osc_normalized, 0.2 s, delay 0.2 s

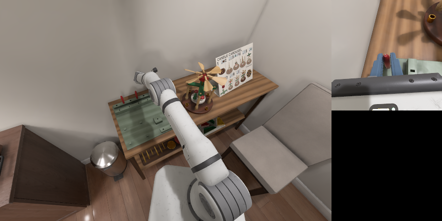R 785 285 82, 54 -55 -64, -72 -70 0, 15. Camera -2 159 776, 61 7 -79, 12 -99 0

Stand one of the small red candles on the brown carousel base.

[0.001, 0.001, 0.026, 0.000, 0.000, 0.000, 0.86]
